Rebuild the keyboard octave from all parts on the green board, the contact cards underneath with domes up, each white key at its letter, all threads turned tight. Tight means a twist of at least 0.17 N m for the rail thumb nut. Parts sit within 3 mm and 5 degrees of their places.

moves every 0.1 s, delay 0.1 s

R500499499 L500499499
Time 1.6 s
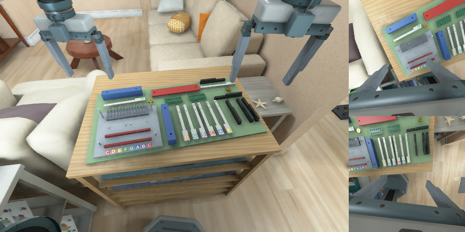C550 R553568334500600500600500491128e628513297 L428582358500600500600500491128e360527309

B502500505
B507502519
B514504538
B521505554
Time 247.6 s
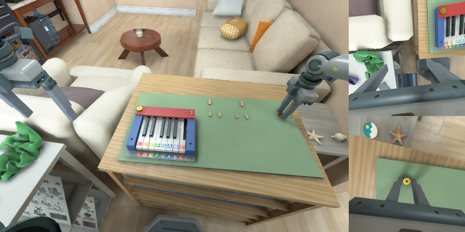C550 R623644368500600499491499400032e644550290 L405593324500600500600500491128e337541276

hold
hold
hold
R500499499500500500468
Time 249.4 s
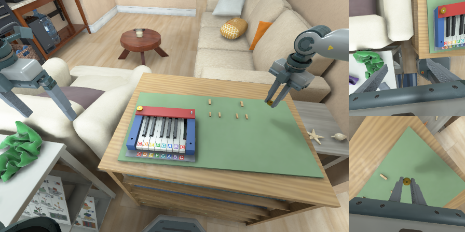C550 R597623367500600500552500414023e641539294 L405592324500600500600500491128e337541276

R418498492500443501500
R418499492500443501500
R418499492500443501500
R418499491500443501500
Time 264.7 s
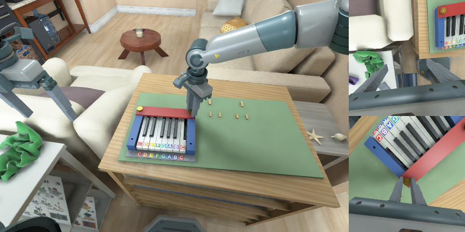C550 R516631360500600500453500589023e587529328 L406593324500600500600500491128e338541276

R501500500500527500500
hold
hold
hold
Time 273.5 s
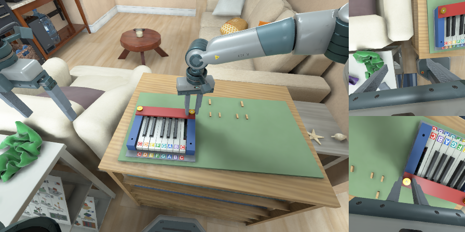C550 R516631360500600500402500479030e589534329 L406593324500600500600500491128e338541276

R500499499500420500500
R501499499500420500500
R501500498500420500500e502510501
R501499498500420500500
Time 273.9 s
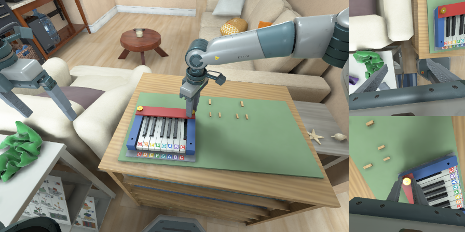C550 R516631360500600500451501413030e590537329 L406593324500600500600500491128e338541276

R501499498500420500500
R501499499500419500500e500507501
R501499499500419500500
R501500499500419500500
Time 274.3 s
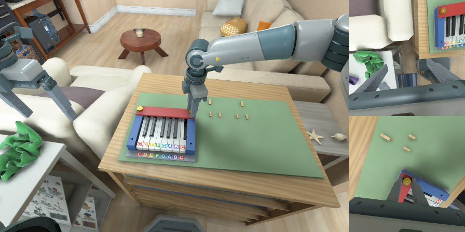C550 R516631360500600501532501405030e591539329 L406593324500600500600500491128e338541276

R501500499500420500500
R501499498500420499500e499505501
R501499499500420499500
R501499499500419499500
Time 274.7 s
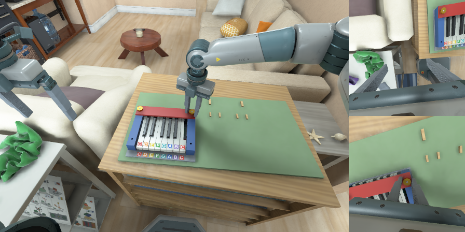C550 R516631360500600500592500461030e592541329 L406593324500600500600500491128e338541276

R501499499500419500500
R501499499500420500500
R501499499500426500500e501504500
R501499499500435500500
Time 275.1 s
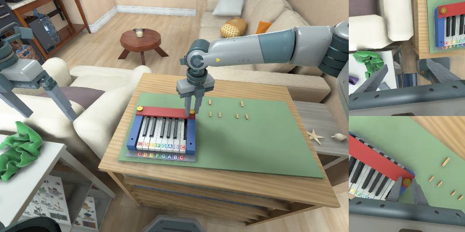C550 R516631360500600500590500543030e593543329 L406593324500600500600500491128e338541276

R501499499500454500500
hold
hold
hold
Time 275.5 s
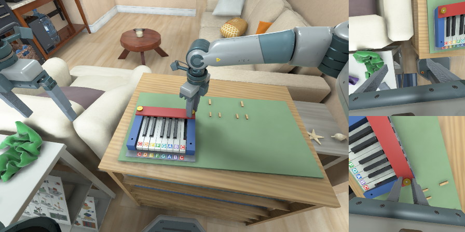C550 R516631360500600500560500580030e593544329 L406593324500600500600500491128e338541276

hold
hold
R500499499500502500470
R500499499500506500500
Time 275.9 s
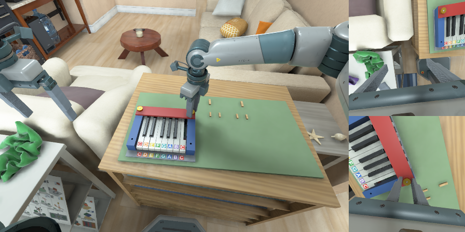C550 R516631360500600500559500581027e593544329 L406593324500600500600500491128e338541276

R500499499500520500500
R500499499500536500500
R500499499500554500500
R500499499500567500500e496496501
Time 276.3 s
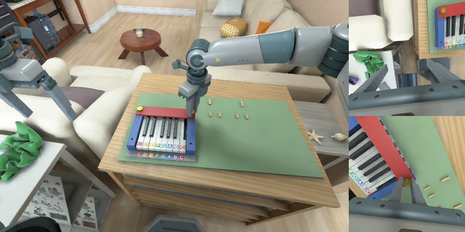C550 R516631360500600500575500566023e593544329 L406593324500600500600500491128e338541276

R500499499500574500500
R500499499500578500500
R500499499500580500500
R500499499500580500500e495494501
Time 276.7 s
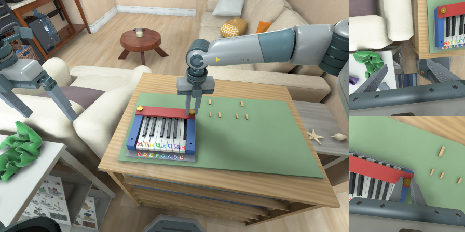C550 R516631360500600500600500496023e592542329 L406593324500600500600500491128e338541276

R500499499500580500500
R500499499500580500500
R500499499500581500500
R500499499500581500500
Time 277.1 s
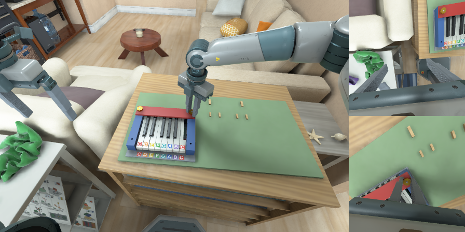C550 R516631360500600500564500423023e592540329 L406593324500600500600500491128e338541276

R500499499500581500500e494493501
R500499499500580500500
R500499499500580500500
R500499499501580500500
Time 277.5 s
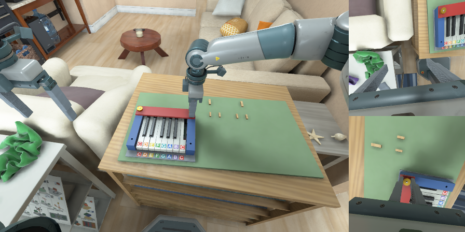C550 R516631360500600500485500401023e591538329 L406593324500600500600500491128e338541276

R500499500501581500500
R500499500501581500500e496492500
R500499500501581500500
R500499500501581500500
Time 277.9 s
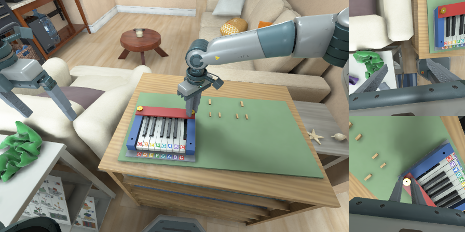C550 R516631360500600500416500446023e590536329 L406593324500600500600500491128e338541276

R500500500501580500500e494490500
R500500500501580500500
R500500500501580500500
R500500500501581500500e492489500
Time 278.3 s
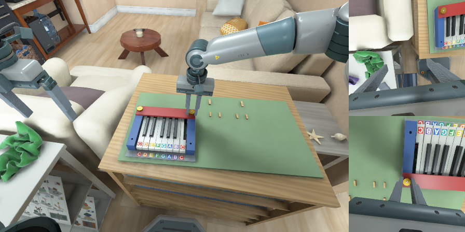C550 R516631360500600500404500527023e589534329 L406593324500600500600500491128e338541276

R501500500501580500500
R501500500501574500500
R501500499500565500500
R501499499500546500500
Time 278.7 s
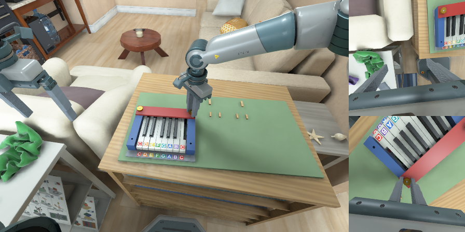C550 R516631360500600500453500588023e587530329 L406593324500600500600500491128e338541276

R501499499500527500500
hold
hold
hold
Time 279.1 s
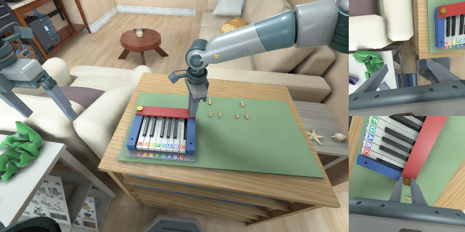C550 R516631360500600500483500599023e587528328 L406593324500600500600500491128e338541276

hold
R500499500501498500510
R500499500500494500507
R500499499500480500500
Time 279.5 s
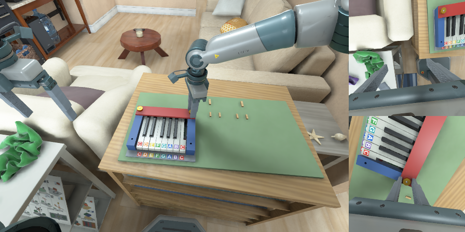C550 R516631360500600500483500598033e587528328 L406592324500600500600500491128e338541276

R501500499500464500500e501505501
R501500499500446500500
R501499499500433500500
R501499499500426500500
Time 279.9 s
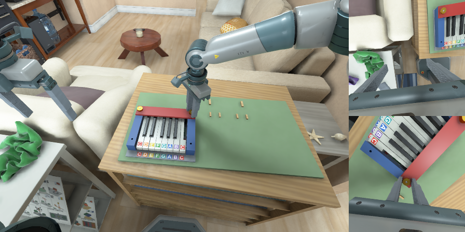C550 R516631360500600500448500585030e587529328 L406593324500600500600500491128e338541276

R501499499500422500500
R501500499500421500500e504511501
R500499499500420500500
R500499499500419500500
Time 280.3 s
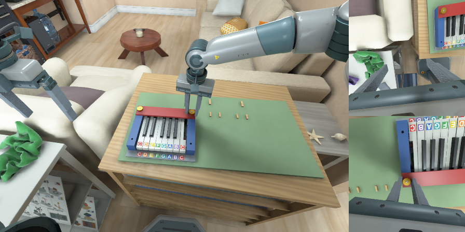C550 R516631360500600500402500521030e589533329 L406593324500600500600500491128e338541276

R500499498500419500500
R501500499500419500500
R501499499500420500500e502509501
R501500499500420500500
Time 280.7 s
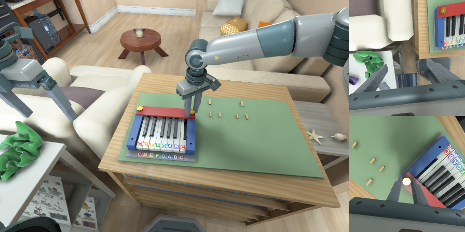C550 R516631360500600500420501440030e590536329 L406593324500600500600500491128e338541276

R500499498500420500500
R500499498500420500500
R501499498500420500500e500508501
R501499499500419500500
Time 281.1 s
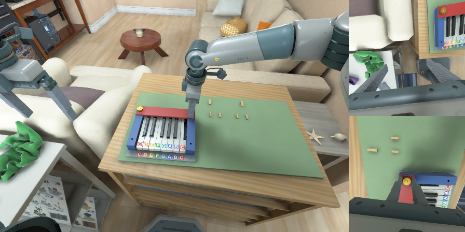C550 R516631360500600501491501400030e591539329 L406593324500600500600500491128e338541276

R501499499500419500500
R501499499500419500500
R502499499500420500500e500507501
R501499499500420499500
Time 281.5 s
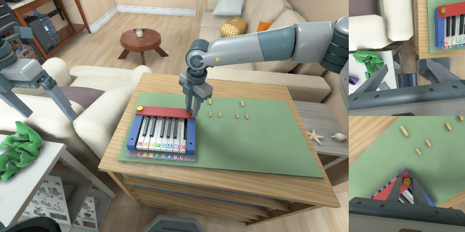C550 R516631360500600500568500427030e592541329 L406592324500600500600500491128e338541276

R501499499500420499500
R501500499500419500500
R501500499500419500500e499506501
R502500499500420500500
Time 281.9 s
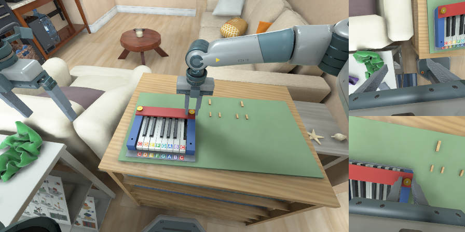C550 R516631360500600500600500503030e592542329 L406593324500600500600500491128e338541276

R501499499500426500500
R501498499500435500500
R501499499500454500500
R501499499
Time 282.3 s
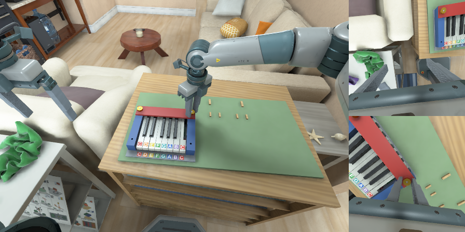C550 R516631360500600500571500571030e593544329 L406593324500600500600500491128e338541276

hold
hold
hold
hold
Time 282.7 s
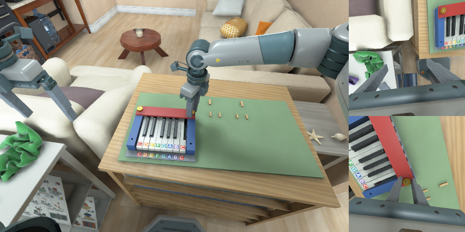C550 R516631360500600500559500581030e593544329 L406593324500600500600500491128e338541276

R501499499500500500492
hold
R501499499500500500492
hold
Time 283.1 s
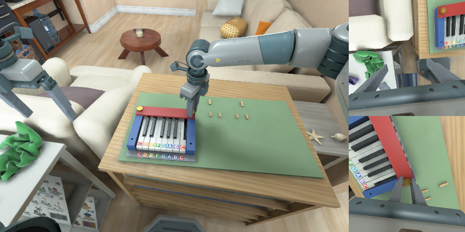C550 R516631360500600500559500581024e593544329 L406593324500600500600500491128e338541276

R500499499500501500500
R500499499500514500500
R500499499500530500500e496496501
R500499499500550500500
R500499499500564500500
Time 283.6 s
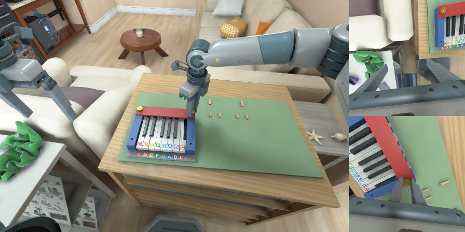C550 R516631360500600500567500574023e593544329 L406593324500600500600500491128e338541276

R500499499500573500500
R500499499500578500500
R500499499500580500500e496496501
R500499499500580500500
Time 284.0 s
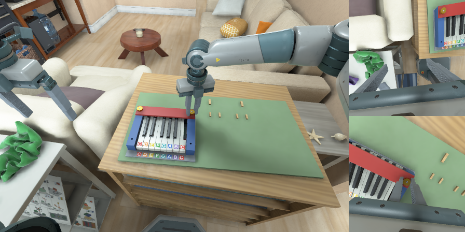C550 R516631360500600500599500514023e592543329 L406593324500600500600500491128e338541276

R500499499500580500500
R500499499500581500500e495494501
R500499499500581500500
R500499499500581500500
